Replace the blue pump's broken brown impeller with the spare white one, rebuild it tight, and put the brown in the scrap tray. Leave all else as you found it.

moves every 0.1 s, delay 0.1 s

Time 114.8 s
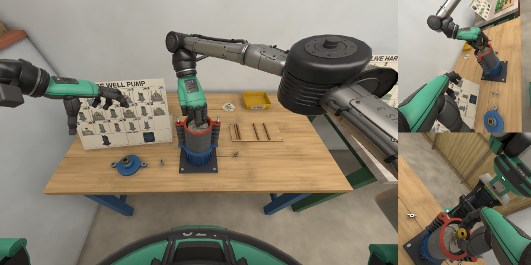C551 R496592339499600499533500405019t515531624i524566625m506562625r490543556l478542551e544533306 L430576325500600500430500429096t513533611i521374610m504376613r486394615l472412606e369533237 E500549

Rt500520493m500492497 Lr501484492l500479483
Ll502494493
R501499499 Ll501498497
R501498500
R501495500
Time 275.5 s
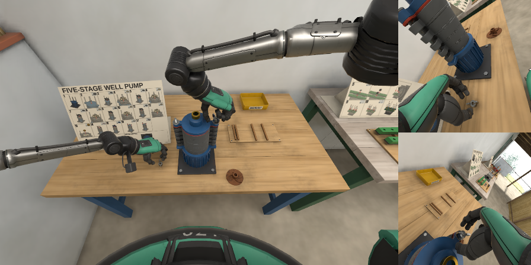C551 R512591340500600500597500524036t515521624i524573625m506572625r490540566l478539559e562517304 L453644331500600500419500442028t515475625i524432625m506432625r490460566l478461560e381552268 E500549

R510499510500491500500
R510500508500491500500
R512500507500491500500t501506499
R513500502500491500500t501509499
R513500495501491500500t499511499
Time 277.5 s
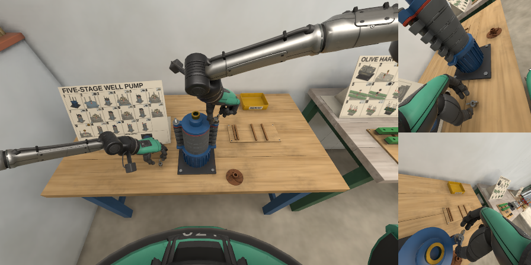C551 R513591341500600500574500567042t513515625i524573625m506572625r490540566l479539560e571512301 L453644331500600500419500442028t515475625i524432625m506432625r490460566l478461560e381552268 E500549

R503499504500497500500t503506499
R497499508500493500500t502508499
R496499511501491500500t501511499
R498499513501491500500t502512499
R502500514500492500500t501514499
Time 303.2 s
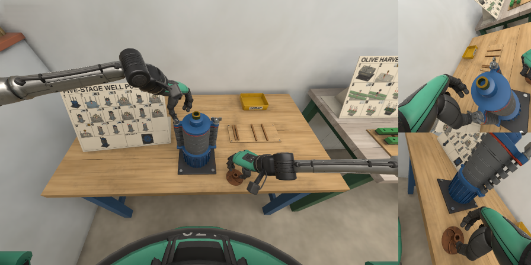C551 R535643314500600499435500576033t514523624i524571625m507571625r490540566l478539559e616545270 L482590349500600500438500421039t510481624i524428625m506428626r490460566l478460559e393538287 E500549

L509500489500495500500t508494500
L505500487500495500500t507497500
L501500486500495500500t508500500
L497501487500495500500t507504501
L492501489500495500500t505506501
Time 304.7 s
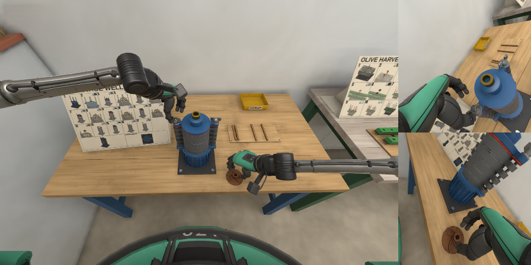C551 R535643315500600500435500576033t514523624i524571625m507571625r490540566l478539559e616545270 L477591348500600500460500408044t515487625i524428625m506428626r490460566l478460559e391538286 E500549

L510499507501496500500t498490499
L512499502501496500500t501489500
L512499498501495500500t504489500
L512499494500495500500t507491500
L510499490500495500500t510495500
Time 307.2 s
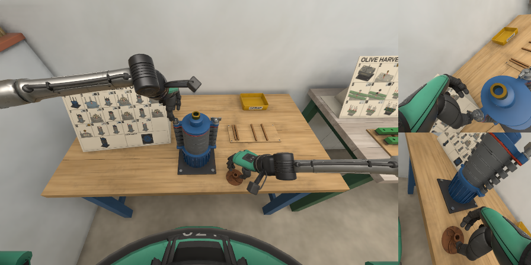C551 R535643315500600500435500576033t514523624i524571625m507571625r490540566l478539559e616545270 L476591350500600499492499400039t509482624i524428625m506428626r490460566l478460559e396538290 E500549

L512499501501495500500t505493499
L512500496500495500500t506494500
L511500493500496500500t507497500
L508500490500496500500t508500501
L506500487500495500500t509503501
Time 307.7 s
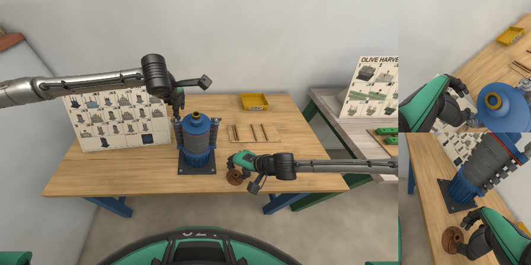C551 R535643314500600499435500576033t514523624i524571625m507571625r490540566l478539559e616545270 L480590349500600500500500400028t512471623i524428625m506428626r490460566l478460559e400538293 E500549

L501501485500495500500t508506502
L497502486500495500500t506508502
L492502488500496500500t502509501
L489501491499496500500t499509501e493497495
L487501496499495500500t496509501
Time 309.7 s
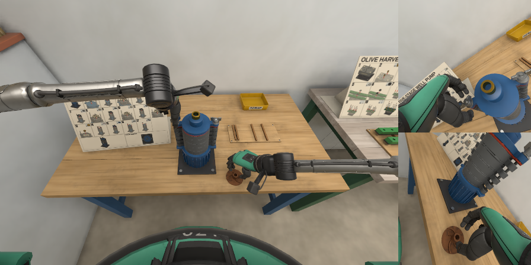C551 R535643315500600500435500576033t514523624i524571625m507571625r490540566l478539559e616545270 L478591340500600500518500402036t514479625i524428625m506428626r490460566l478460559e399539292 E500549

L500500500500486500500t501497500i500502500m500503500r499500500
L500499500500487500500t500496499i500502499m500502499e510498507
L500499500500491500500t501491498i499505499m500505499r500500498l501500498
Lt500498500i500501500m500501500r501500500l501501500
Lt500494499i500503500m500503500r500500499l500500499
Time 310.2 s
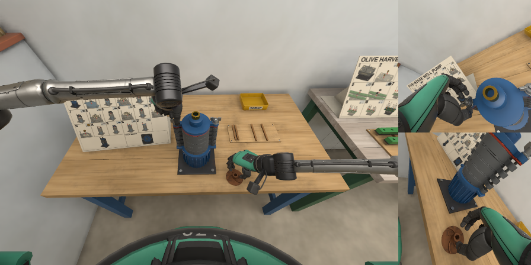C551 R535643314500600500435500576033t514523624i524571625m507571625r490540566l478539559e616545270 L478591340500600500535500406021t516469623i523433625m506433624r490460565l479461558e403539295 E500549

L500500500t499503501i500500501m500501501r500500501l500500501
Lt500499501i500503501m500504501l500500501
Lt500499501i500504500m500504500r500500501
Lt500497501i500506500m500505500
Lt500496500i500506500m500505500
Lt500495500i500505500m501505500
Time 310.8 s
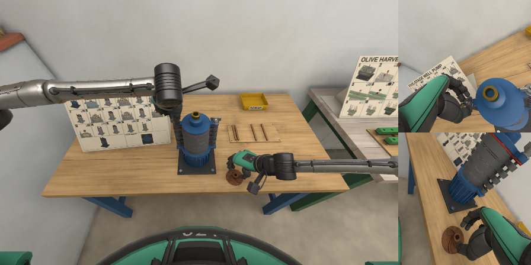C551 R535643314500600500435500576033t514523624i524571625m507571625r490540566l478539559e616545270 L478591340500600500535500406016t515469625i524437625m506438625r490460566l479461559e403539295 E500549

Lt500499500i500506500m501505500
Lt500496499i500503499m500502499
Lt501489496i499505498m499504497r500500498l500500498
Lt502482494i498507497m499507496r500500497
Lt502481493i498508497l501500497
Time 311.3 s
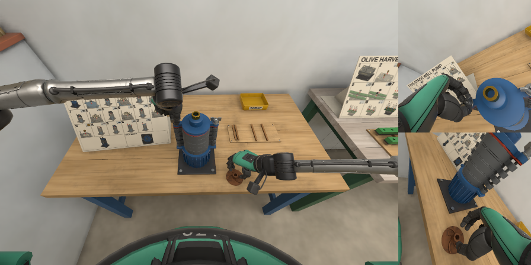C551 R535643314500600500435500576033t514523624i524571625m507571625r490540566l478539559e616545270 L478591340500600500535500406010t515467625i524441625m506441625r490460565l479461558e403539295 E500549

Lm500508497r500500497
Lr500500497l501499497
Lt503483494
Lr500500497l500500498
L500499500500504500500l500500498
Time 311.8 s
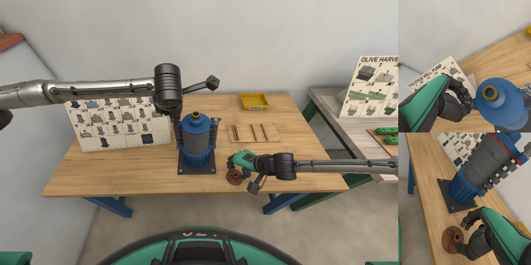C551 R535643315500600500435500576033t514523624i524571625m507571625r490540566l478539559e616545270 L478591340500600500535500406009t515466624i524442625m506441625r490460561l479460555e403539295 E500549

L500500500500525500500r500499497l500500498
L500500500500546500500
L500499500500552499500l500499498e464494471
L500499499500547499500r500499499
L501500500500539499500
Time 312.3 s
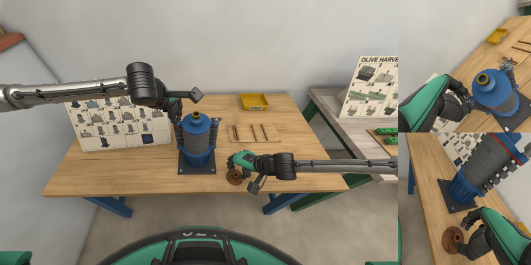C551 R535643315500600500435500576033t514523624i524571625m507571625r490540566l478539559e616545270 L478591340500600500470499404009t518465624i523440626m506443625r490459557l478459551e391537285 E500549

L501500500500534499500t498483495i499510497r499499499l500499499
L501499499500532499500t497486495i499509497m500504498r499499499
L501500499500532499500t496487496i499507497m500503498
L501500499500532500500t496488496r500498499
L501500499500532500500t497488496i499507498
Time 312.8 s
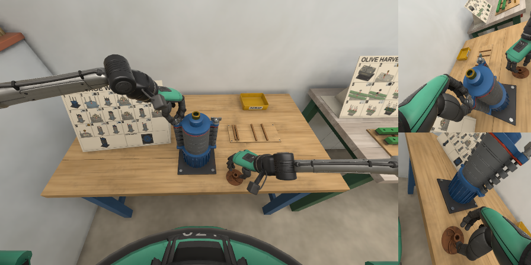C551 R535643314500600499435500576033t514523624i524571625m507571625r490540566l478539559e616545270 L477591340500600500427500432009t517466624i524441625m506443625r490458556l478458551e387537281 E500549

L501499499500533500500e503501504
L501499499500531499500
L501499499500520499500t496488496
Lt496486495i499508497
Lt496484495i499509497m500504499
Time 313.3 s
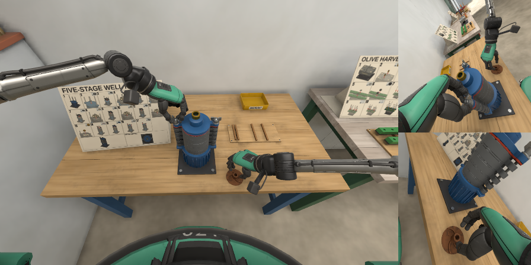C551 R535643314500600499435500576033t514523624i524571625m507571625r490540566l478539559e616545269 L477590340500600500404500471009t517466624i524441626m506443624r490456556l478458550e389538283 E500549

Lt497483494m500505498
Lt497487496i499507498m500504499
Lt499496499i499502499m500501499
Lt500501500i500499500m500499500
Lt500501500i500498500m500498500
Lt500502500i500498500m500498500
Lt500502500i500497500m500497500
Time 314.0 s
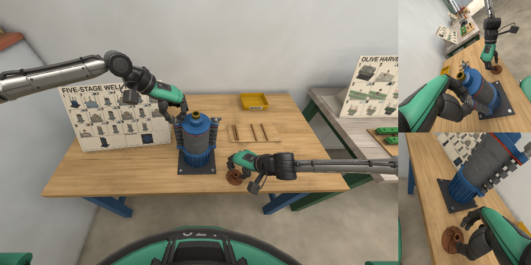C551 R535643314500600499435500576033t514523624i524571625m507571625r490540566l478539559e616545270 L478590340500600500404500471013t517468625i524439626m506441625r490456556l478458550e389538283 E500549

Lt500505500i500495500m500494500r500501501l500501501
Lt499505500i500494500m500491500r500501502l501503503
Lt498504499m500494500r500501505l500501504
Lr500503505l500501503
Lr500502506l501500506
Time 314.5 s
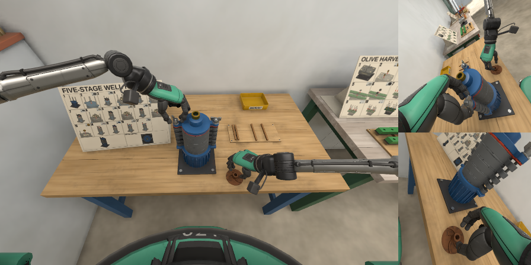C551 R535643314500600500435500576033t514523624i524571625m507571625r490540566l478539559e616545270 L478590340500600500404500471026t516473625i524433626m506433625r490458558l478460553e389538283 E500549

Lr500501505
hold
Li500501500r500500502
hold
hold
R501503500 L500495500
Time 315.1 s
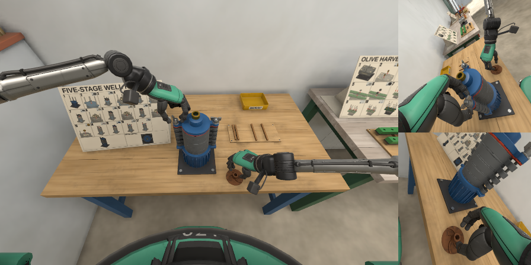C551 R535643314500600500435500576033t514523624i524571625m507571625r490540566l478539559e616545270 L478590340500600500404500471027t515474624i524433626m506432625r490460566l479461559e389538283 E500549

R501507500 L499488500
R501513499 L499477500
R501517499 L497469499500499500500
R501517500 L487469495500492500500
R500513500501500500500t501501500i500498500m500498500 L474475490500484501500t500503501i500496500m500497501e480487475
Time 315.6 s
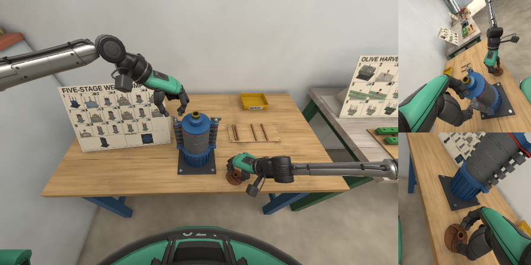C551 R535649314500600499435500576033t514523624i524571625m507571625r490540566l478539559e614549270 L475579339500600500406500467027t515474624i524433626m506432625r490460566l479461559e387535281 E500549

Rt501504500i500496500m500495500 L457487483500475501500t500509501i500491500m500491501e470488457
R499501499i500496500 L445496479500470500500t500514500i500486500m500486500
Ri500496500m500495500 L437502477500473500500t500514500i500487500m500487500
Rt500503500i500496500m500495500 L436503479500480500500
Ri500496500m500495500 L437502483499490501500t500504500m500496500
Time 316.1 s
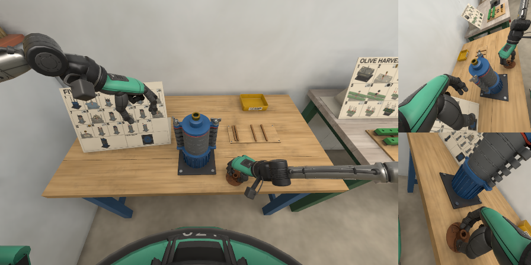C551 R535652315500600500435500576024t515526624i524566625m507565625r490540566l478539559e614551271 L452577331500600501426501433056t515488625i524418626m506418626r490460566l479461559e374533260 E500549

Rt500503500i500496500m500495500 L442501486499496500500
Ri500496500m500495500 L454500490
Rt500503500i500496500m500495500 L469500493e498502477
Rt499498500i500496500m499500500 L484500496499501501500e500503491
Ri500495500 Le500503498
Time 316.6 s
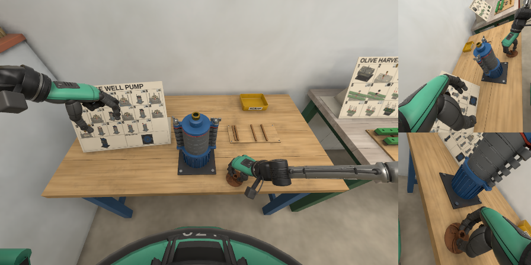C551 R535651315500600500435500576015t516529624i524560625m507558626r490540566l478539559e614550271 L428577325501600501431501428060t515491625i524416626m506415626r490460566l479461559e369532236 E500549

Rt500503499i500499499m500498499
Rt501509498i499498498m500494498r500500498l501500498
Rt501508499i499500499m500495499r500500497
Ri499497499l501500497 L500500500
Rt500508499i499495499m500497499r500500497
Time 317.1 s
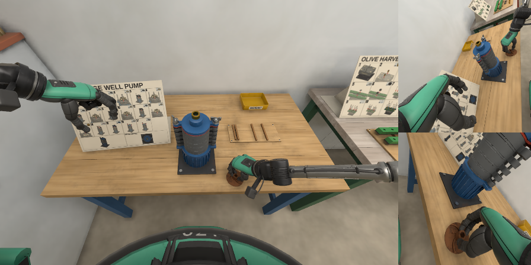C551 R535651314500600500435500576014t515530624i523560625m506557625r490540564l479539558e614550270 L428577325500600500430500428060t515491625i524416626m506415626r490460566l479461559e369532235 E500549

Rt500508498m500496498r500500497l501500498
Rt500510498i499494499m500495498r500500497l501500498
Rr500500497l500500498
Rt501510497i499494498m499494498l500500498
Rt501511497r500501497l500500498
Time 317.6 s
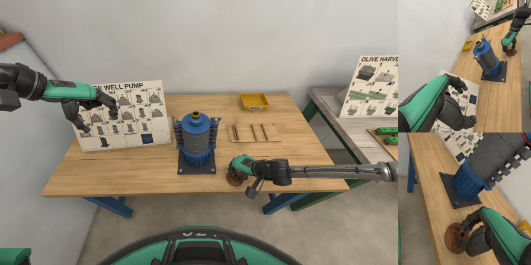C551 R535651314500600500435500576012t515530624i523559626m506556625r490540560l479539554e614550270 L428577325500600500430500428060t515491625i524416626m506415626r490460566l479461559e369532235 E500549

Ri499494498l500501498
R500499500
R500496500t501512497i499493498r499501499l500501499
R501491500l500501499
R503483501500501500500r500501499
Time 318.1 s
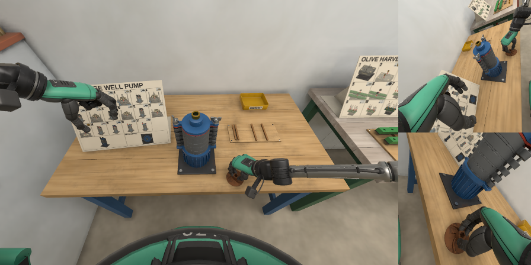C551 R535650314500600500435500576012t515530624i523559625m506555625r490541557l479540552e614550270 L428577325500600500430500428060t515491625i524416626m506415626r490460566l479461559e369532235 E500549

R507476501500502500500m500495497r500501499l500501499
R520474505500506500500t501513496
R534477508500510500500r500501499
R547481511500514500500i499492497m500494497
R555485513500516500500
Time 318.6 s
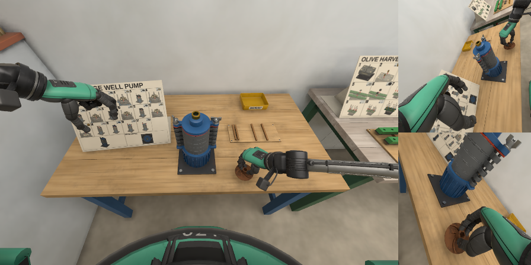C551 R545639317500600501443499582011t515531624i523559626m506555625r490542556l478542551e620543263 L428577325500600500430500428060t515491625i524416626m506415626r490460566l479461559e369532235 E500549

R559487515499517500500
R559488515499517500500
R559488514500517500500
R559488514500517499500
R557488513500517499500
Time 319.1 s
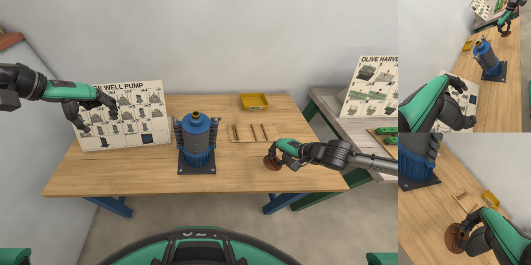C551 R575632324499600500470500595011t515531624i524558625m506555625r490543556l478542551e625538245 L428577325500600500430500428060t515491625i524416626m506415626r490460566l479461559e369532235 E500549

R553489513500516500500
R541492510500512500500
R527494507500508500500
R513496503500504499500
R504498501
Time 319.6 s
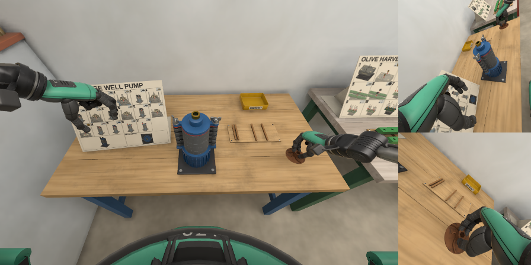C551 R596628329499600500491500600011t515531624i524558625m506555625r490543556l478542551e626537237 L428577325500600500430500428060t515491625i524416626m506415626r490460566l479461559e369532235 E500549

hold
R500500500
hold
B500500501
B501498507
B502495519
B504491533
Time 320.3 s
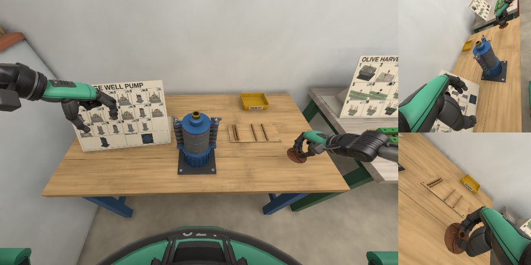C551 R597628330500600500491500600011t515531624i524558625m506555625r490543556l478542551e627537239 L428577325500600500430500428060t515491625i524416626m506415626r490460566l479461559e370532235 E500549

B506487546
B508483558
B509481567
B510480574
B510479579
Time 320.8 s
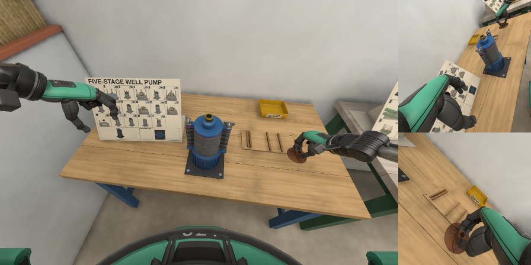C551 R596628330500600500491500600011t515531624i524558625m506555625r490543556l478542551e626537237 L428577325500600500430500428060t515491625i524416626m506415626r490460566l479461559e369532236 E500549

B510478581
B510478579
B510479575
B509481568
B508484558
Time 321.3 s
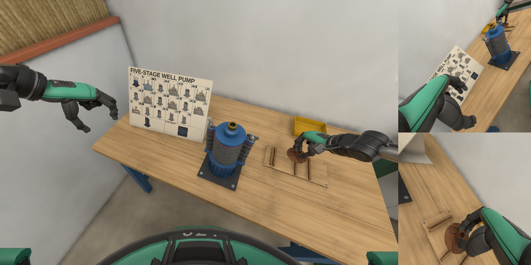C551 R596628330500600500491500600011t515531624i524558625m506555625r490543556l478542551e626537237 L428577325500600500430500428060t515491625i524416626m506415626r490460566l479461559e369532236 E500549

B506487547
B505491534
B503495520
Rt500514496m500495498
hold
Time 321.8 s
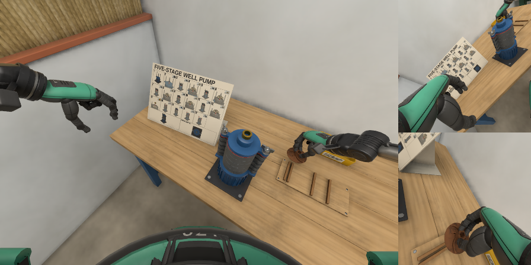C551 R596628329500600500491500600011t515531624i524558625m506555625r490543556l478542551e626537237 L428577325500600500430500428060t515491625i524416626m506415626r490460566l479461559e369532235 E500549

hold
hold
hold
R510500502500503500500
R521499505500506500500
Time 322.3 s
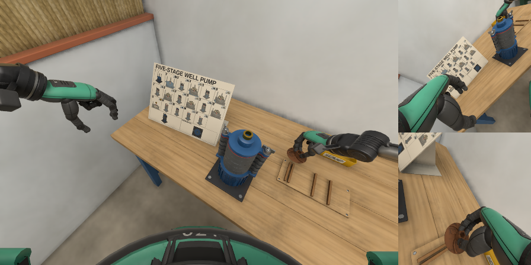C551 R596628329500600500491500600011t514531624i524558625m506556625r490543556l478542551e626537237 L428577325500600500430500428060t515491625i524416626m506415626r490460566l479461559e369532236 E500549

R538499508500511500500
R551499511500514500500
R561499513500517500500
R565498515500518500500t502514496m500494497
R567498515500519500500
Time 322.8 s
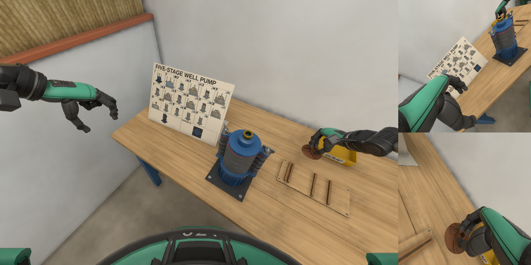C551 R620628335500600500514500599011t514531624i524558625m506556625r490543556l478542551e626537239 L428577325500600500430500428060t515491625i524416626m506415626r490460566l479461559e369532236 E500549

R567498515501519500500
R564500514501519499500
R560502513500517499500
R547508511500513499500
R533514508500509499500e494506527
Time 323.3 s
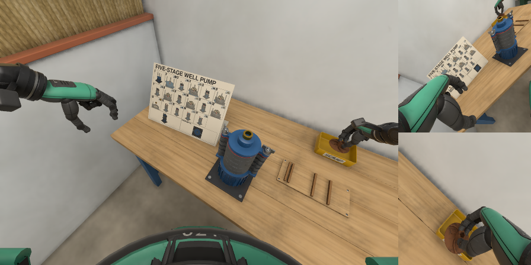C551 R649628341499600500542500591011t514531624i524558625m507556625r490543556l478542551e625538247 L428577325500600500430500428060t515491625i524416626m506415626r490460566l479461559e369532236 E500549

R517516504500505499500e495505521
R507512502
R501508500
hold
hold
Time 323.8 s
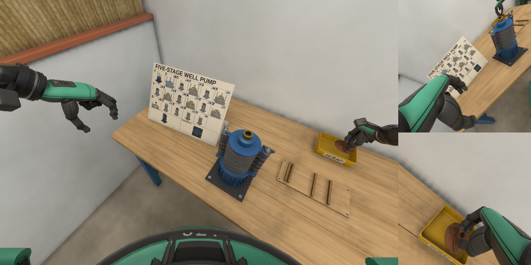C551 R658634343500600500549500587011t514531624i524558625m507556625r490543556l478542551e623540255 L428577325500600500430500428060t515491625i524416626m506415626r490460566l479461559e369532235 E500549

Rt503514496
R500500500
hold
R501502501
R503505505
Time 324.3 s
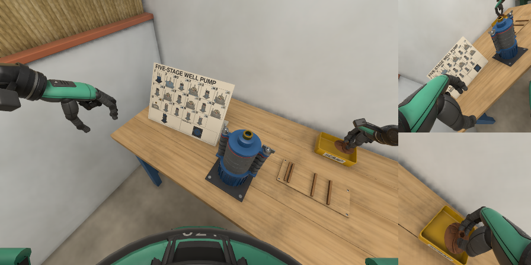C551 R658635344500600500549500587012t515531624i524558625m507555625r490543556l478542551e623540255 L428577325500600500430500428060t515491625i524416626m506415626r490460566l479461559e369532235 E500549

R505510507
R505515507
R504519505
R502521503
R501519501
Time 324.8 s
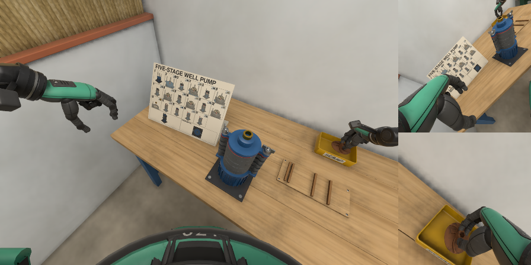C551 R660642346499600500549500587012t515531624i524558625m507555625r490543556l478542551e619546262 L428577325500600500430500428060t515491625i524416626m506415626r490460566l479461559e369532235 E500549

R500515500
R501509500
hold
hold
R499499500
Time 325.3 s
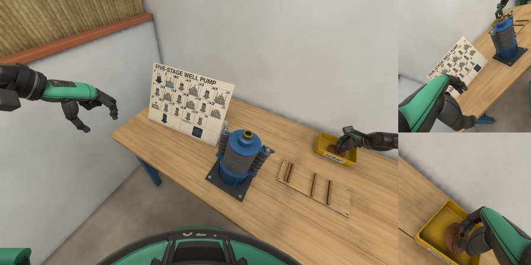C551 R660647346500600500549500587012t515531624i524558625m507555625r490543556l478542551e617549264 L428577325500600500430500428060t515491625i524416626m506415626r490460566l479461559e369532235 E500549

hold
hold
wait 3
R500499501
hold
hold
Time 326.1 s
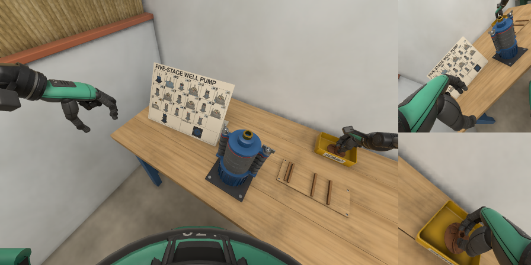C551 R660647347500600500549500587012t515531624i524558625m507555625r490543556l478542551e617549264 L428577325500600500430500428060t515491625i524416626m506415626r490460566l479461559e369532235 E500549

hold
R500501500
R500503500
R500505500
R500506500
R501506500
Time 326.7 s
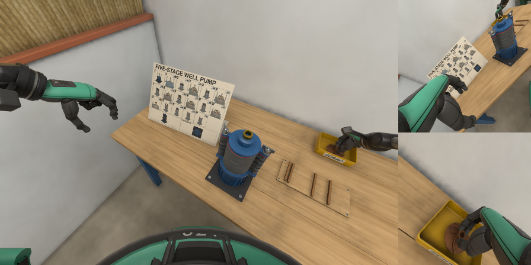C551 R660649347500600500549500587012t515531624i524558625m507555625r490543556l478542551e617551265 L428577325500600500430500428060t515491625i524416626m506415626r490460566l479461559e369532235 E500549

R500505500
R500506500
R500506500
R499499500
Rt501514496i499494498
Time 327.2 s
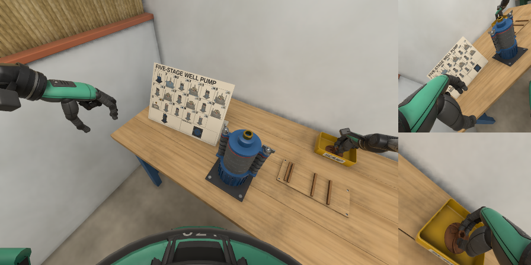C551 R660651347500600500550500587011t515531624i524558625m507555625r490543556l478542551e616553266 L428577325500600500430500428060t515491625i524416626m506415626r490460566l479461559e370532236 E500549

hold
hold
hold
hold
Rt501509498i499496499m499496499
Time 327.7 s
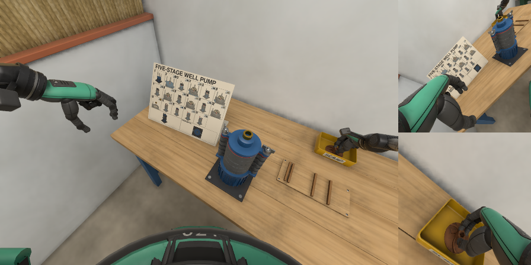C551 R660650347500600500549500587012t515531624i524559625m507555625r490543556l478542551e616552266 L428577325500600500430500428060t515491625i524416626m506415626r490460566l479461559e369532236 E500549

Rt500502500i500499500m500499500
Rt500499500i500501500m500501500
Rt500499500i500501500m500502500
Rt500498500i500502500m500502500
Rt500498500i500503500m500503500
Rt500494500i500508500m500509500r500499502l500499501
Ri500508500m500511500r500498506l501497503
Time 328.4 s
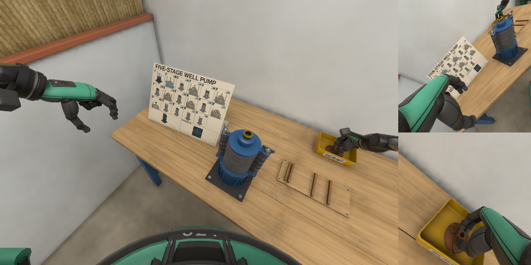C551 R660650347500600500549500587018t515527625i524562626m506559625r490543556l478542551e616552266 L428577325500600500430500428060t515491625i524416626m506415626r490460566l479461559e369532235 E500549

Rt500498500r500499505l501498505
Rr500499503
Rr500500502l500500502
Ri499500500r500500502l500501503
Rr500500502
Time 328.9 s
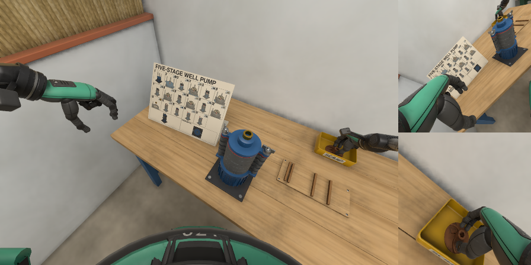C551 R660650347500600500549500587030t515524625i524569626m506569625r490541562l479539556e616552266 L428577325500600500430500428060t515491625i524416626m506415626r490460566l479461559e369532235 E500549

Rr500500502l500500503
Rr500500502
Rr500500502
hold
Rr500500501
hold
hold
R500500499
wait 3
R500494500
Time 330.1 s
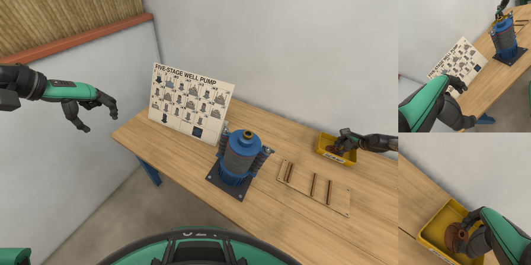C551 R660650347500600500549500587030t515524625i523569626m506569625r490541565l478539559e616552266 L428577325500600500430500428060t515491625i524416626m506415626r490460566l479461559e369532235 E500549

R500487500
R501476499
R501467496t500498500i500502500m500503500
R501459488t500492500i500508500m500508500
R502456479t500487500i500513500m500513500
